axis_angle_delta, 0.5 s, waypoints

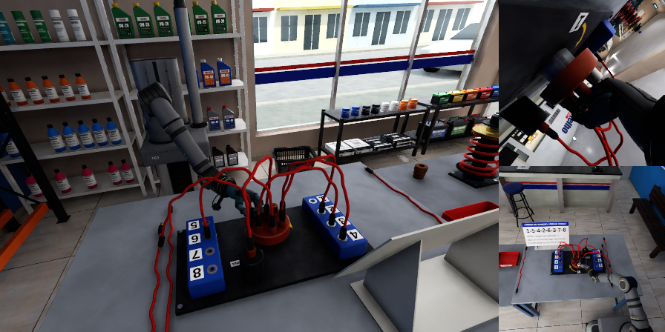R 655 255 104, 100 -8 -3, 8 100 1, 10, tips 10 28 104, 18 50 105, 2 51 106. Base. Camera 1152 152 531, -86 18 -48, 24 97 -5

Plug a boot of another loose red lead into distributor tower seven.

position: -0.1 0.0 0.0; rotation: -0.95 0.32 0.01 1.8; gripper: 1.6; thumb: -0.2 -0.3 0.0; index: 0.0 0.4 0.0; middle: -0.1 0.4 0.0
base: 0.0 0.0 0.0
